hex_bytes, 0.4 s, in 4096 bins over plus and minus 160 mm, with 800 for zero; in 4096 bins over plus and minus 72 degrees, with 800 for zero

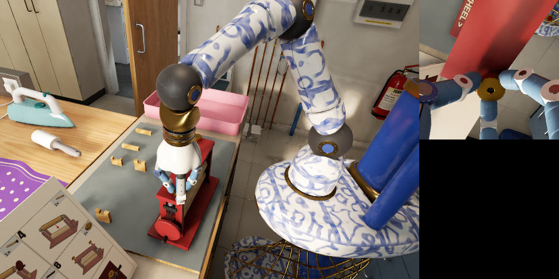R -35 420 364, 0 100 1, 94 0 -33, 20, tips 0 -17 146, 17 10 146, -16 9 146. Base. Camera 621, 5 60 80, 100 -8 0

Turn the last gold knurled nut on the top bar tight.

808803807805800CC7F5B800800800800800800800800800800800800
